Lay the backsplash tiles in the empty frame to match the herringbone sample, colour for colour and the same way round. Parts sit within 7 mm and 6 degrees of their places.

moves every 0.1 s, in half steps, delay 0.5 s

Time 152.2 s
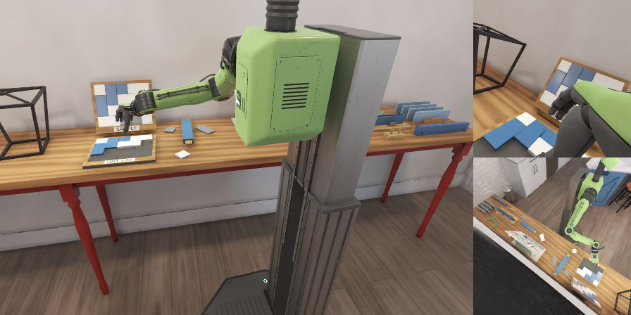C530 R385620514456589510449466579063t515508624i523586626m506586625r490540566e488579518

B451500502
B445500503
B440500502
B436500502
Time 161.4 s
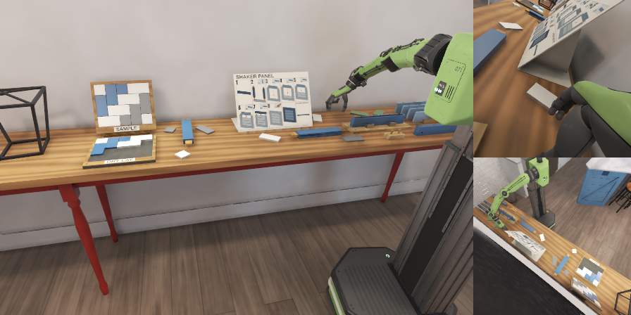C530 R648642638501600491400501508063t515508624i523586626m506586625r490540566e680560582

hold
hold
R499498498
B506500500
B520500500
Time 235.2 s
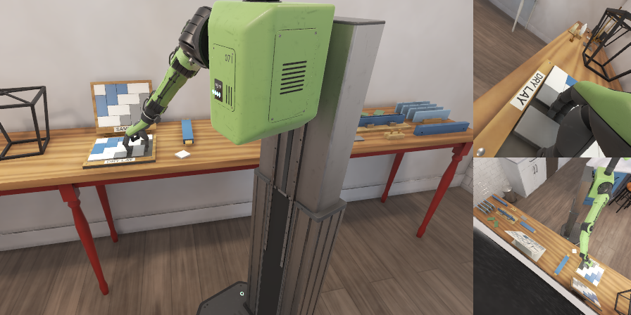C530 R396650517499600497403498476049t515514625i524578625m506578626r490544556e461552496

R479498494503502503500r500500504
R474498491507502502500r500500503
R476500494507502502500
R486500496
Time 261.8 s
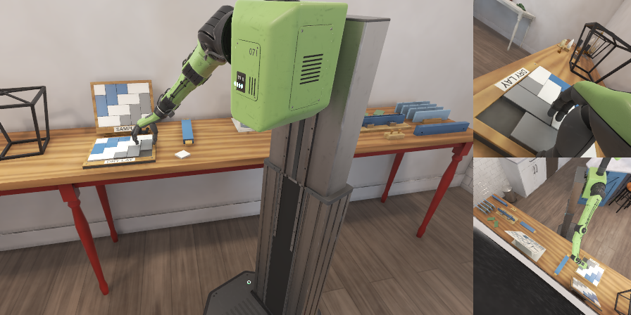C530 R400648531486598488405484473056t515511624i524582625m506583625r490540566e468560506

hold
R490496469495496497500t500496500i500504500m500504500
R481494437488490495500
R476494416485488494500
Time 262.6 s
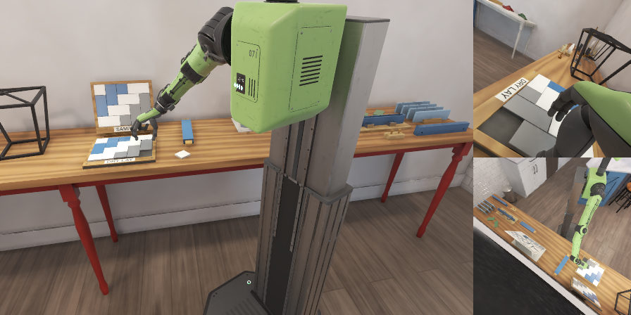C530 R400642527490597477406483470060t515509624i524584625m506585625r490540566e466557507

R477492399496490495500
R477494399500492497500
R477494399504494499500
R477494402511496501500
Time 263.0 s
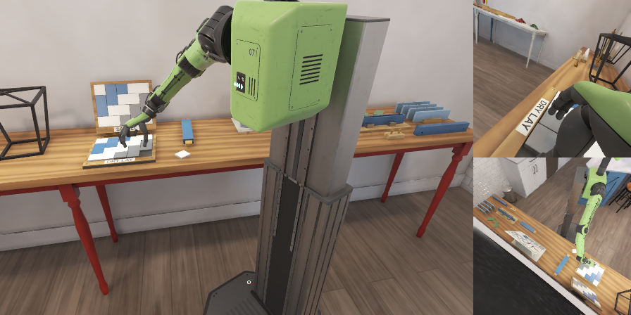C530 R395641507498594467408485463064t515507624i524586625m506586625r490540566e463552508

R478494403516498507500
R484496406517502514500
R487496411517506520500
R491494416518508524500
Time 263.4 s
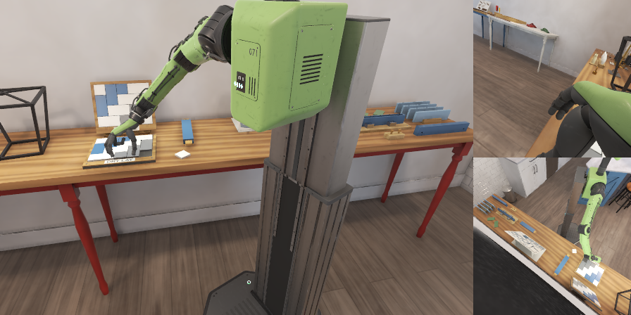C530 R390639485503594465410487458064t515507624i524586625m506586625r490540566e459546507

R490492414516508528500
R489490410510508528500
R487490404506506526500
R485490402501504523500
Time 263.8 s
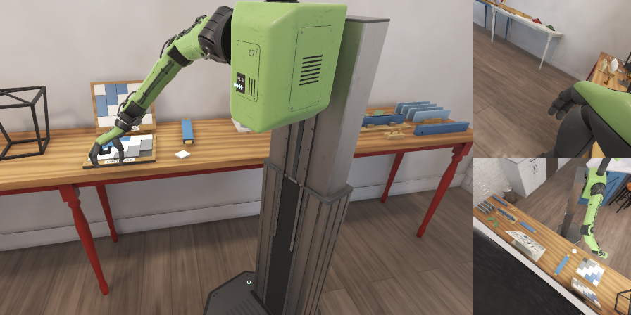C530 R386639465496597476411486456064t515507624i524586625m506586625r490540566e457545507

R485492411497502518500
R490496445
R496500480
hold
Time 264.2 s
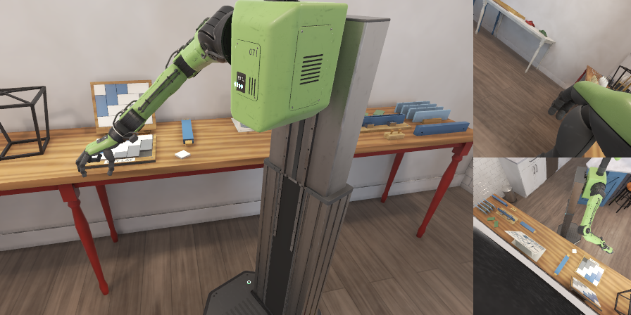C530 R383637446476596487413473460064t515507624i524586625m506586625r490540566e465562503

hold
hold
hold
hold
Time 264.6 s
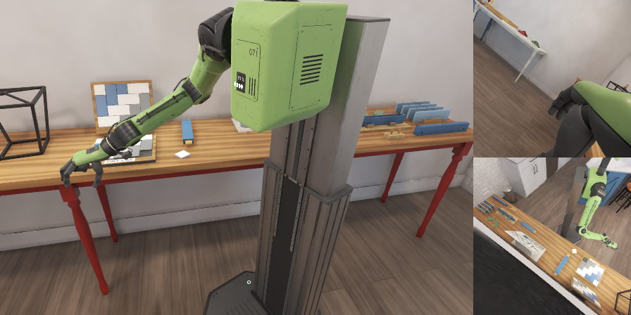C530 R381635431466593487415464461064t515507624i524586625m506586625r490540566e469576495

hold
hold
B497500495
B490500481
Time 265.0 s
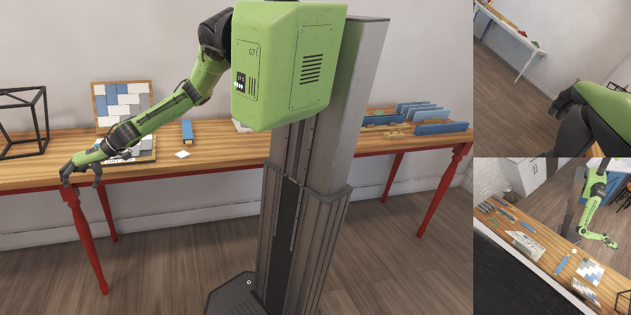C530 R381635431466593486416463461064t515507624i524586625m506586625r490540566e469576495

R500498503 B481501462
B475501450
B476501450
B482501463
B491500482
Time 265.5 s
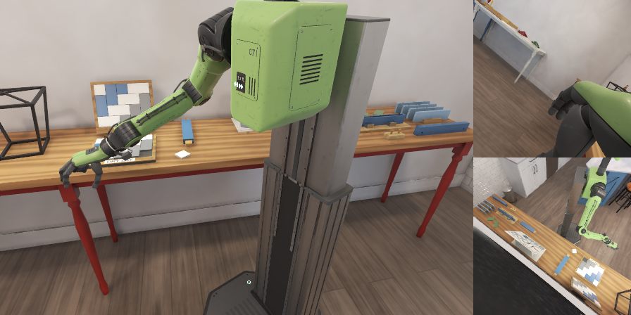C530 R381635433466593487415463462064t515507624i524586625m506586625r490540566e472576497

R492504491 B489500498
B477500503
B461500501
R514492507 B452500499
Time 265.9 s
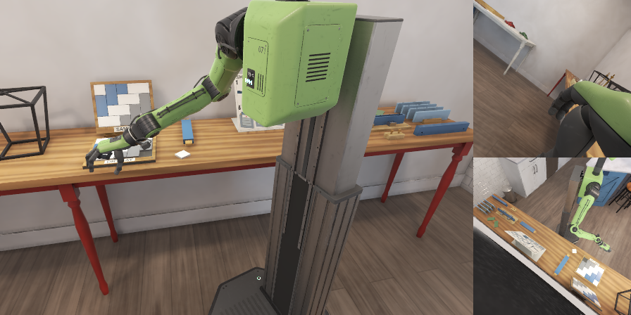C530 R394635459464593491411463473064t515507624i524586625m506586625r490540566e491575510

B451500499
B458500499
B472500499
B487500498
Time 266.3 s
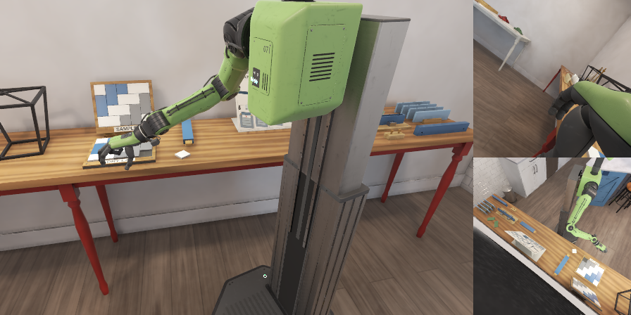C530 R399636463465593492410464474064t515507624i524586625m506586625r490540566e500576515

B493500488
B487501472
R503500503 B478501454
B472502444
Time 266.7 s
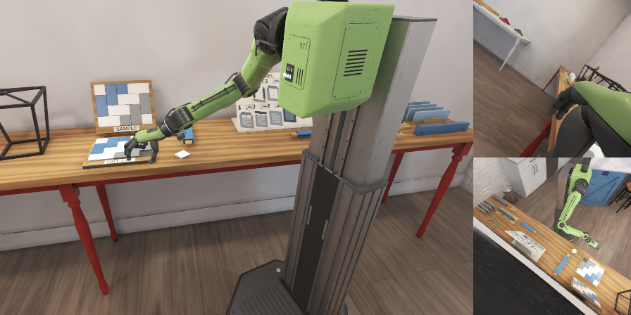C530 R418635474464593492411463475064t515507624i524586625m506586625r490540566e516576523

B470502440
R500498500 B472502446
B478501459
B488501477
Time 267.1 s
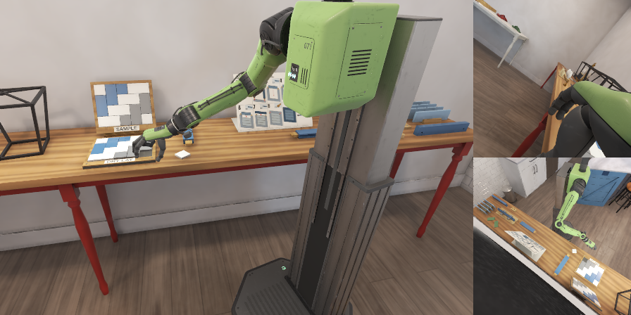C530 R424636484464593494409464480064t515507624i524586625m506586625r490540566e528575530

R496502495
hold
R495502497
hold
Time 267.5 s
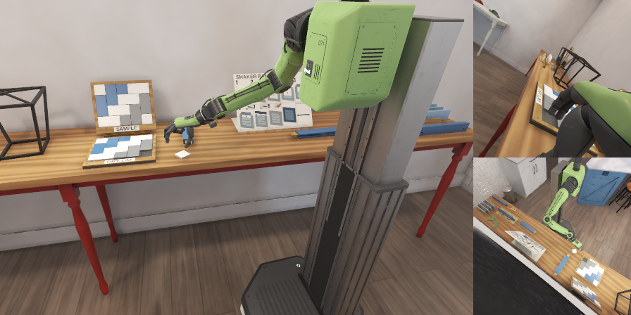C530 R448635513463593500407463495064t515507624i524586625m506586625r490540566e555575540

hold
hold
hold
hold
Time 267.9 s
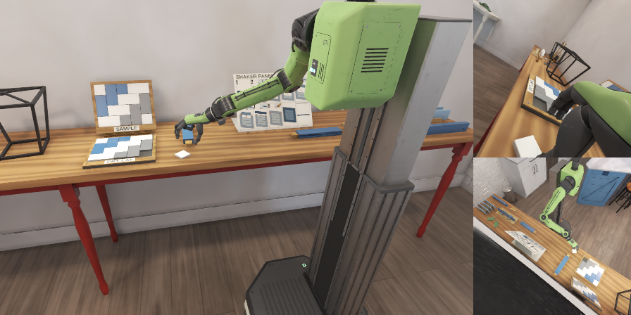C530 R451635516463593501407463498064t515507624i524586625m506586625r490540566e557576540

R496508501498516494500 B500500500
R491518502495530491500
R487522500492536488500
R487522500493536485500
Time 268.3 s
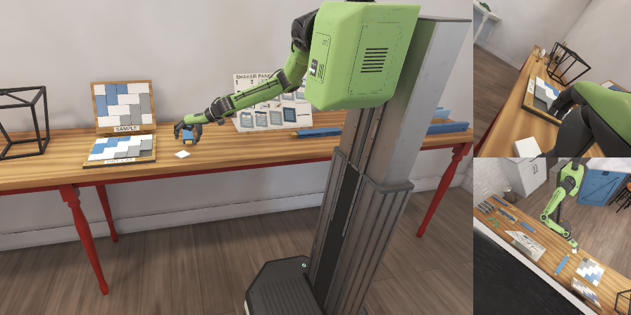C530 R451635516463593501407463497064t515507624i524586625m506586625r490540566e557576540

R487522500493536485500
R487522500493534485500
R487522503491534484500
R487524503491534484500
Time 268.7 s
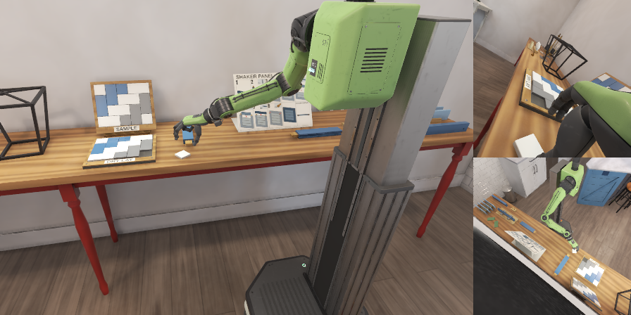C530 R450638517468595503406468511064t515507624i524586625m506586625r490540566e556582534

R487524503492532481500
R487526503492530481500
R490532503493524482500
R494536502494518487500
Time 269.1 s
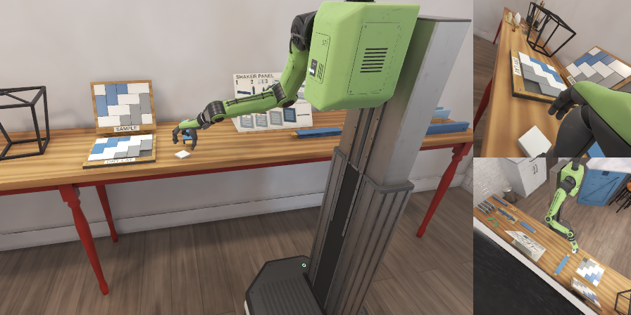C530 R448643517480598504410479537064t515507624i524586625m506586625r490540566e550590524

R498524501
R498508501499502498500
hold
R500498500
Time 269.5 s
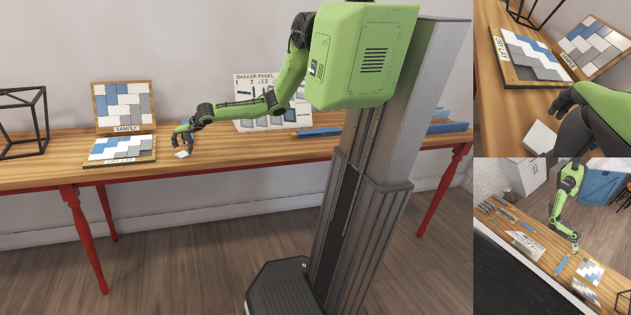C530 R445649517494600501419494559064t515507624i524586625m506586625r490540566e540594515

hold
hold
hold
R503498500
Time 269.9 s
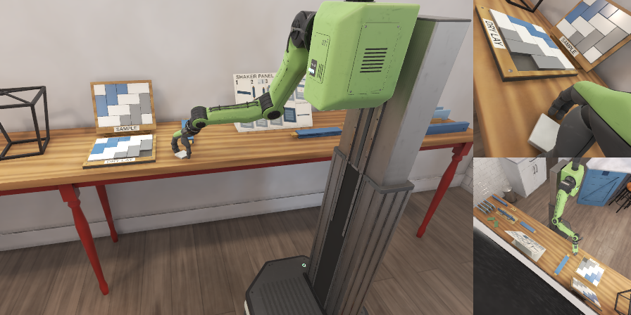C530 R445653517498600499423499563064t515507624i524586625m506586625r490540566e538595513

hold
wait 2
R500502500t500509500i500492500m500492500
Rt500513500i500488500m500488500
R500502500i500489500m500488500
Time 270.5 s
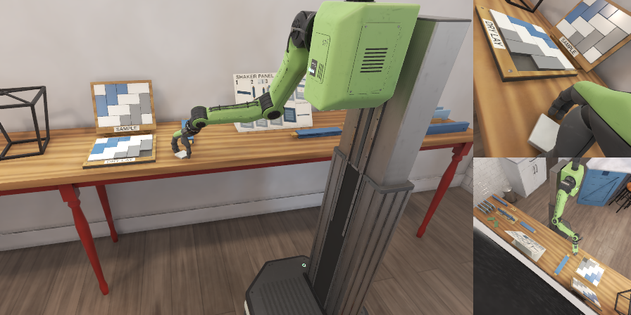C530 R445653517498600499422499563064t515507624i524586625m506586625r490540566e539595514

R500504500t500503500i500499500m500499500
Rt501508499i500499499m500500499r500501498
Rt502514498i499496499m500498499r500500497
Ri499494499m500496499
R500500503t502514498i499492499m500493499r500500497
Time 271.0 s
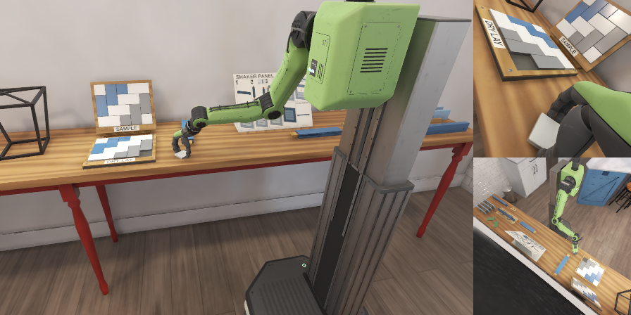C530 R445653517498600499422499563047t515515624i524577626m506577625r490540566e539595513

R498484504503496503500t503514498r500500497
R500468503505492509500i500491499m500493499
R503460503507482515500r500501497
R506460500508474519500i499492499
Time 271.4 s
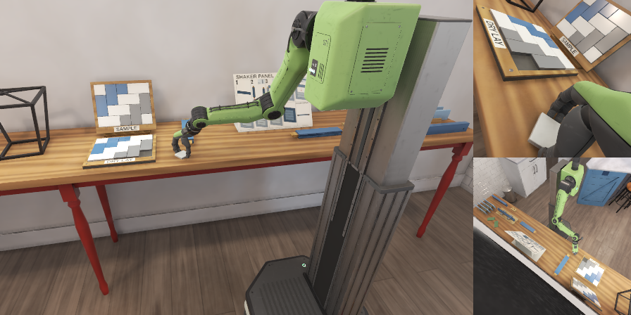C530 R445653517498600499422499563046t514517624i523578625m506578625r490540563e538595513

R504466499508470522500
R504472499507468520500t501515498r500501498
R503474500508466519500
R503474500510466518500
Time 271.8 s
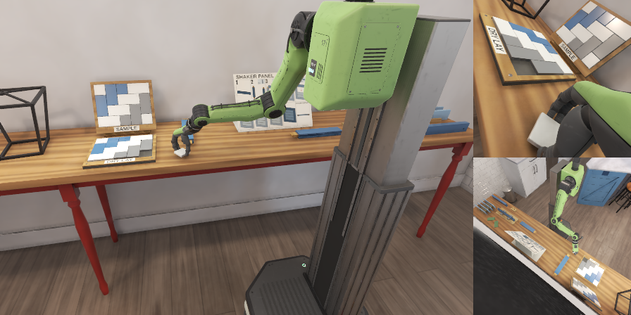C530 R445648518493600502418493557045t515517624i524577625m507577625r490541560e542593517

R504474499509466516500r500501499
R504476499507466518500
R504476499506464516500
R504478499507468515500
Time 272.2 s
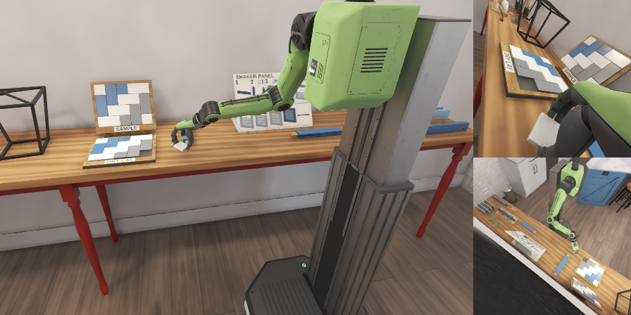C530 R445641518477597504410477536045t515517624i523577625m507577625r490542557e550588526

R502486499505480509500
hold
hold
hold
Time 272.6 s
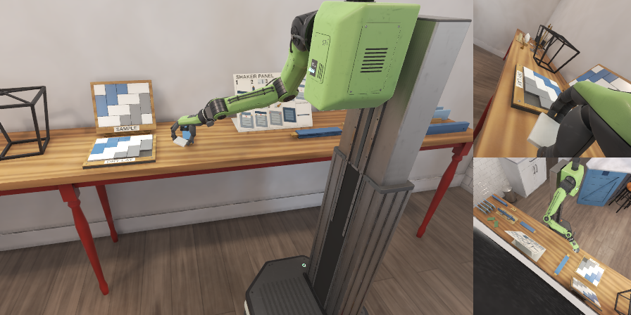C530 R446636518464593502407464510045t515517624i523577625m507577625r490543556e554581535

B502500497
R501498502500500500500 B506500489
R500500500 B509500482
B507500484
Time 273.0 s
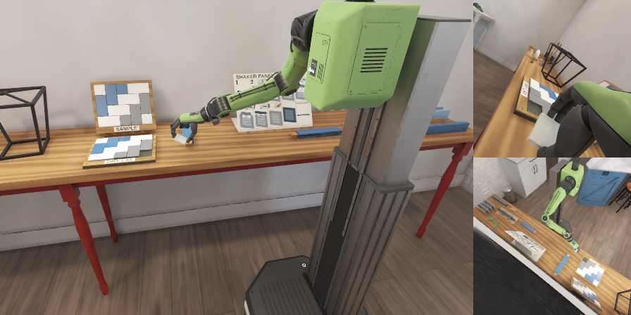C530 R446634517460592501408460501045t515517624i523577625m507577625r490543556e555578538

B508500493
B517500500
B533500501
B546500501
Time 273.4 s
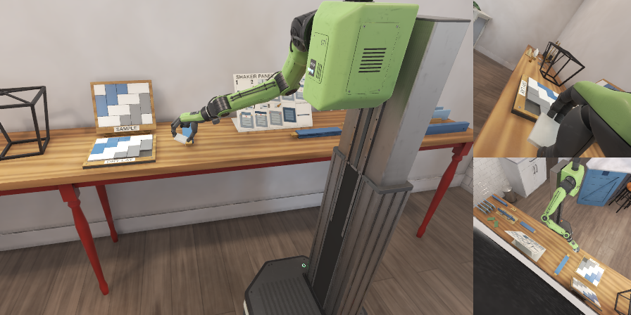C530 R446634521460592502408460503045t515517624i523577625m507577625r490543556e555578538

Rt500515497 B554500500
B555500500
B549500500
B538500500
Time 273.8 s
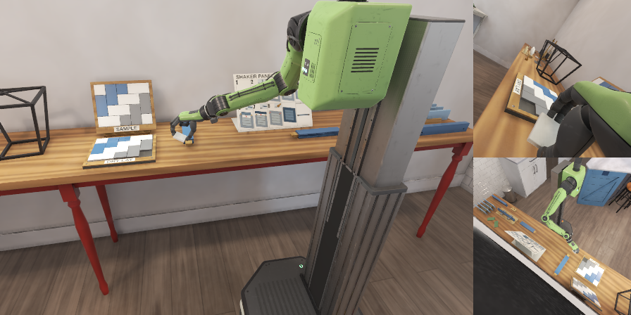C530 R441633521460592502409460505045t515517624i523577625m507577625r490543556e549578537

R506496500 B523500500
B510500503
B508500515
B515500533
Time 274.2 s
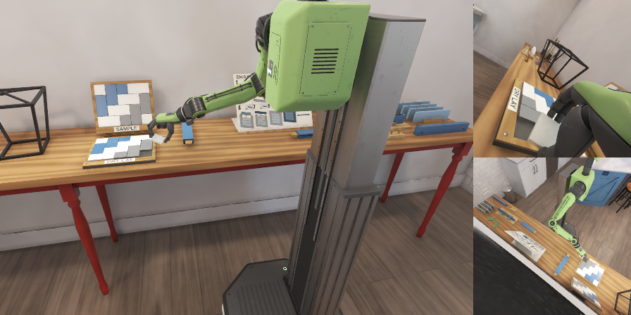C530 R416634516461592502408461504045t515517624i523577625m507577625r490543556e527578532

R496500495 B524501551
R488504492 B530502560
B531502561
B528501553
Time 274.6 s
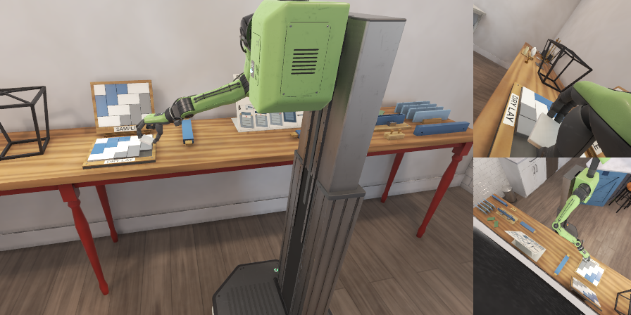C530 R409634513460592502408460503045t514517624i523577625m507577625r490543556e518578531

B521501540
B512500523
R503498503
R502498506
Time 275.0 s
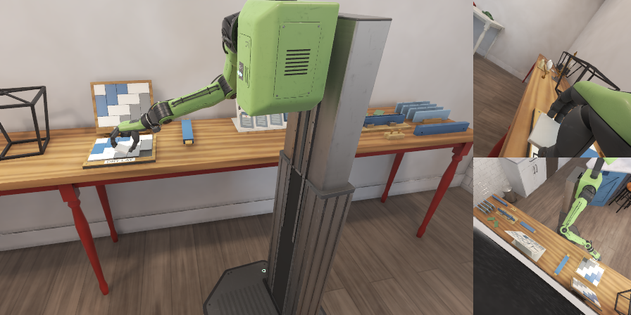C530 R385634484461592495409461488045t514517624i523577625m507577625r490543556e491578521

hold
hold
hold
hold
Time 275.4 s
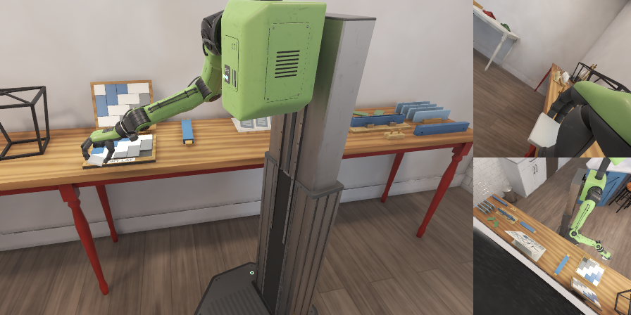C530 R376634470461592493410461481045t514517624i523577625m507577625r490543556e478578514

hold
hold
R523504527500498494500
R544510557501498486500
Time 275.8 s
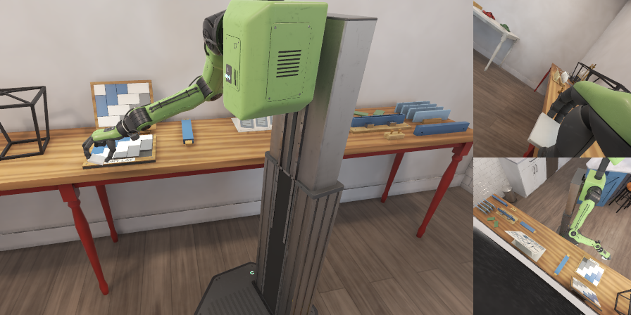C530 R376634471461592492410460481045t514517624i523577625m507577625r490543556e478578515

R556512576500496479500t502514498i500493499m499493498
R558510577499494474500
R558510574501494470500
R554512570503494466500
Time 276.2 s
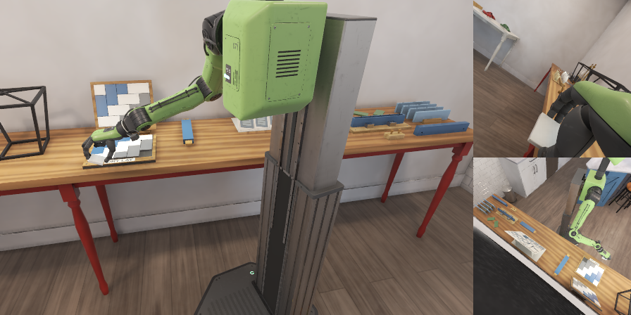C530 R378634473463592492410462480045t514517624i523577625m507577625r490543556e478575517

R547510562501494465500
R539510556499494464500
R537512553493494467500
R538512554487494469500
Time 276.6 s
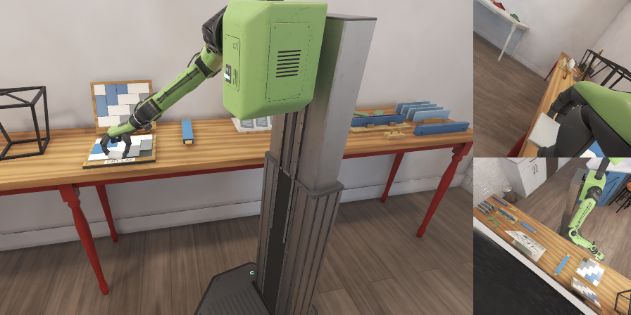C530 R391637489480598491405479477045t515517624i524577625m506577625r490543556e474552529

R541510557490496472500
R542510556495498475500
R534516540508502488500
R521522522519506497500
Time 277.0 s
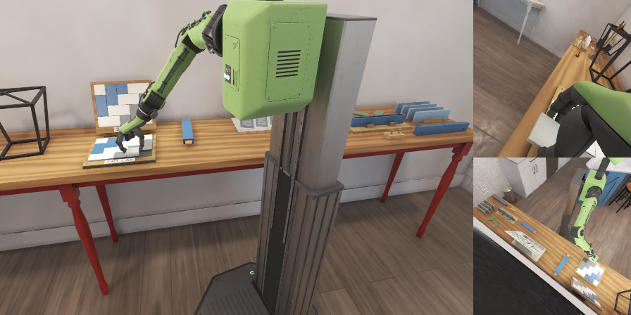C530 R401640501506599489404502472045t515517624i524577625m506577625r490543556e462534530

R511514507515504503500
hold
hold
hold
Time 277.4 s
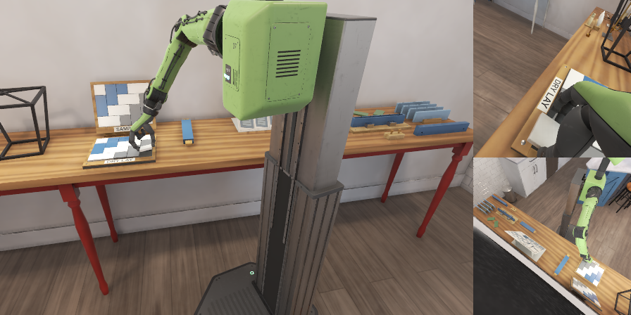C530 R409643512522597486406517471045t515517624i524577625m506577625r490543556e459531529

R500508497511500509500
R503518497518500521500
R504516499513500518500
R504510505505500512500
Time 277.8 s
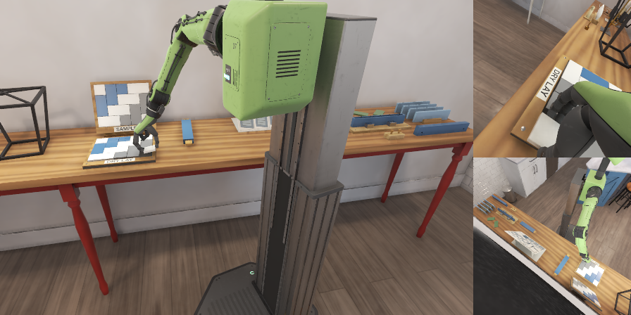C530 R411645513520598492405518474045t515517624i524577625m506577625r490543556e459531529

R500508506499500508500t500515498
R500510503498500507500
R500506500500500506500
hold
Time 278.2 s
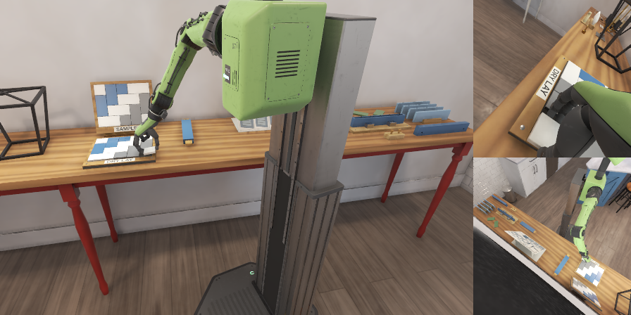C530 R411647513510599501404510475045t515517624i524577625m506577625r490543556e466535531

hold
R500502500t500511499i500495500m500495499
R500502500498502501500t500504500i500498500m500498500
R500500500494500500500t500499500i500501500m500501500
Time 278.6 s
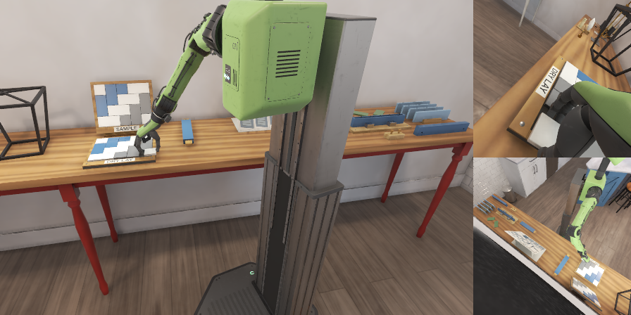C530 R411649514505600500403505475045t515517624i524577625m506577625r490543556e471540532

R501500502489496499500t500498500i500502500m500502500
R501500502480494501500t500497500i500504500m500503500
R501498502474494504500t500497500i500504500m500504500
R501496502474494506500t501497500i500502500m500503500r500499502
